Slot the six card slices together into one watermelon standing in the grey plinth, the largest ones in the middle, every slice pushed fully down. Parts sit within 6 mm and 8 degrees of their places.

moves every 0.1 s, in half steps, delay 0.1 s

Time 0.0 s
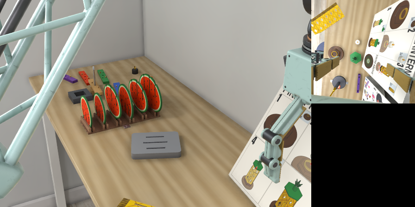C527 R575622418500600500590500544176e525438378

hold
B504500500
B514500500
B527500500
B540500500
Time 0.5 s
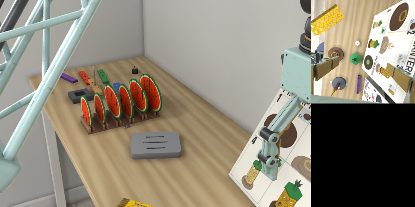C527 R572622423500600501590500544176e522438383

B549500500
B555500500
B557500500
B555499500
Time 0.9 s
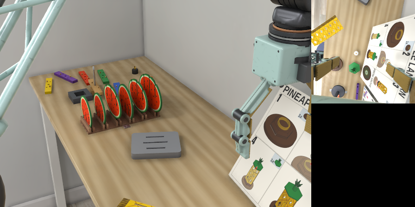C527 R564622441500600500590500544176e515438398

B550499500
B541500500
B530500499
B518500500
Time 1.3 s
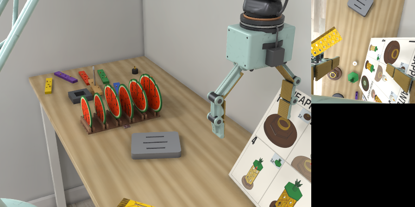C527 R554622461500600499590500544176e504438421

hold
hold
hold
hold
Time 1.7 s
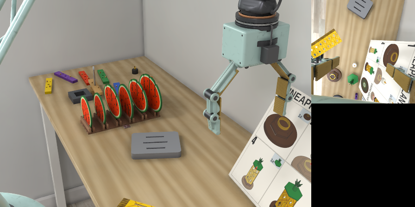C527 R554622462500600500590500544176e503438423

hold
hold
R492500515500500500460
R482500534500500500460
R468500559500500500460
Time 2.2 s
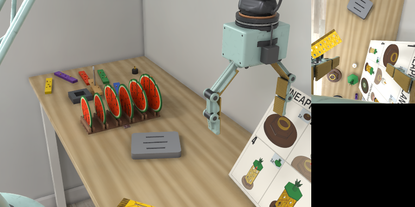C527 R552622465500600500590500544175e502439424

R458500580500500500460
R452500590500500500460
R449500594500500500460
R451500593503500501460
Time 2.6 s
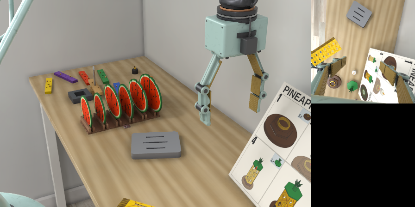C527 R544622480500600499590500543127e497440433

R449502594503500501460
R451502593503500501460
R449500594504500503460
R449500594504500503460
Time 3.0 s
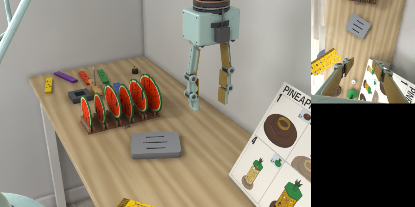C527 R532622503501600498590500543063e488445447

R449500594504500503471
R449502594
R453502592
R451504593
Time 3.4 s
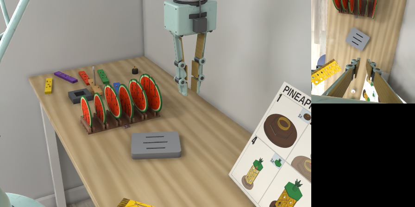C527 R522622521500600498590501543026e482448456

R451504593
R451506593504500500500
R451506593
R451508593
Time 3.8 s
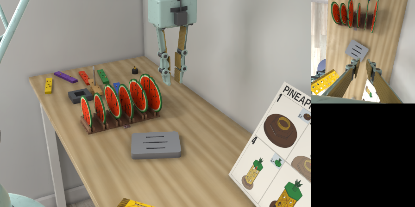C527 R510623541500600498590500543026e475455467

R451510593
R451512593
R451512593
R453516592
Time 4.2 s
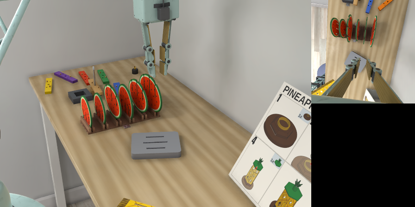C527 R498625564500600498590500543026e467466481

R453520592
R453524592
R456528588
R462534571
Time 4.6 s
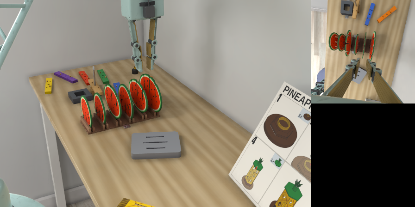C527 R487629584500600498590501543026e460480493

R475538551
R488532529
R497520508
R504510498
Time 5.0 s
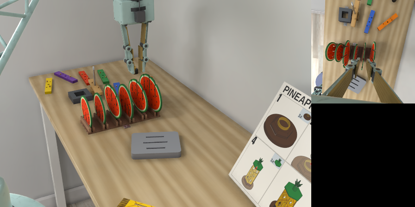C527 R481636594500600498590500543026e458488498

R504506498
hold
hold
hold
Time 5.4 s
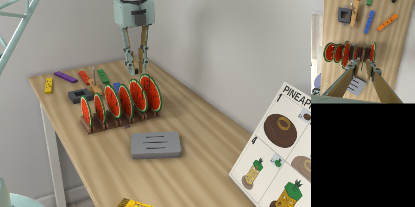C527 R482637593500600500590500543026e459487498

hold
hold
R501516502
R501534502
R501550502
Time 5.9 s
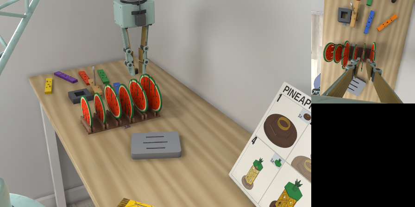C527 R482638593500600500590500543026e459488498

R500550500
R500540500
R500530500
R500512500
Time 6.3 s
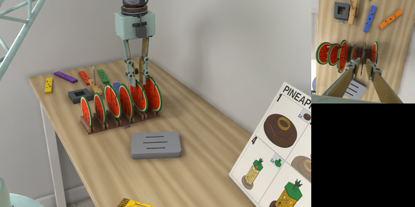C527 R482649594500600500590500543026e460494501

hold
hold
R500500500500500500474
hold
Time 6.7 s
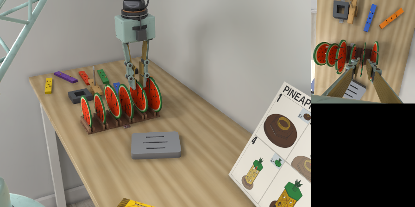C527 R482650594500600500590500543026e460495502

hold
hold
hold
hold
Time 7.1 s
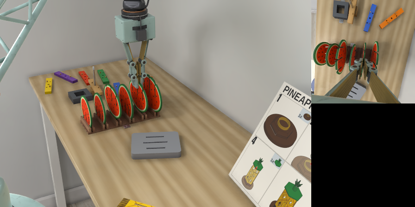C527 R482650594500600500590500543004e460495502

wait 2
R500498500
R500484500
R500464500
R499436498500498500500
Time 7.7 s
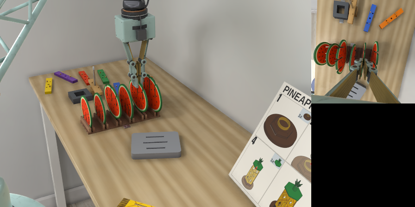C527 R482649594500600500590500543004e460494501

R501418493498496501500
R506412477498486501500
R510420459498474501500
R514434441498468501500
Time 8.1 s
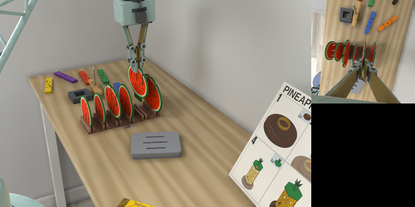C527 R482633591500600501588499548004e459483495

R516450431497464499500
R517464424496462500500
R518472421496464500500
R519480418496464500500
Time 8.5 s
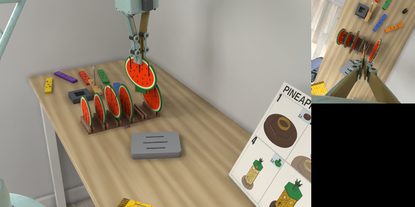C527 R486620575501600502569498572004e461464481

R519488416496464500500
R519498416496464500500
R519506416496464500500
R520514417496464500500
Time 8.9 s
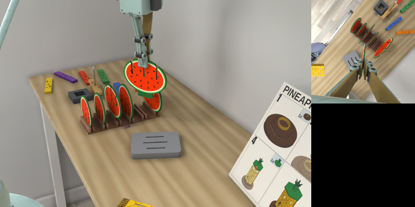C527 R491618556500600502547498589004e463454470

R520520417496464500500
R519530423496464500500
R516540426497464499500
R515554434497464499500
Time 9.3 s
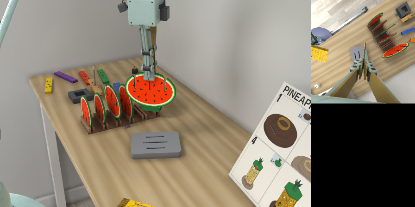C527 R495622541500600501524499597004e466451466

R513562442497466499500
R509568461497476499500
R504566478498486501500
R500548491
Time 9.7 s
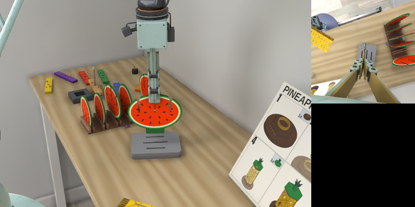C527 R498636528500600501499499600004e472454467

R501526497499498498500
R500508500
R500504500500500500500
hold
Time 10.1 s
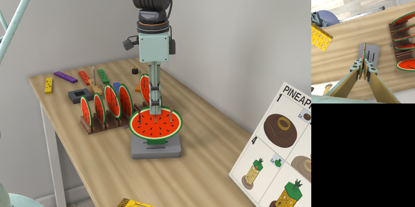C527 R498643527500600500496500600004e473458471

hold
hold
R500504500502500499500
R499508498504500500500
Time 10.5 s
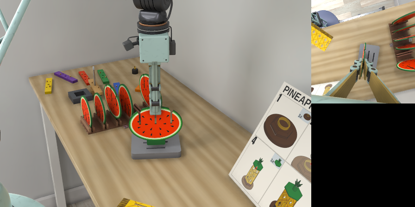C527 R498643527500600500496500600004e474458471

R499508498
R499508498
R500508500
R500510500
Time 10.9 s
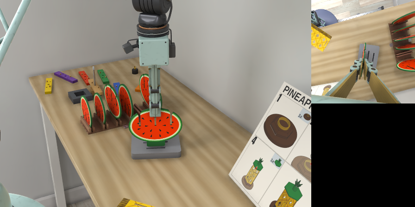C527 R498645527500600502496498600004e474458471

R500510500
R501510502
R500510500
R500510500
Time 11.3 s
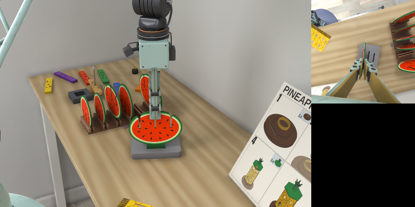C527 R498648527500600502496498600004e475460473

R500510500
R500510500
R500508500
hold
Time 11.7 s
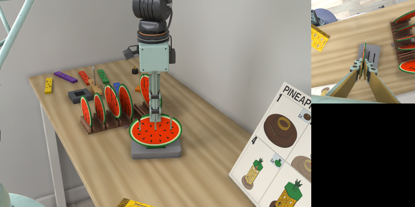C527 R498650527500600502496498600004e475462473

R500502500
hold
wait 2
R500500500500500500510
R500500500500500500507
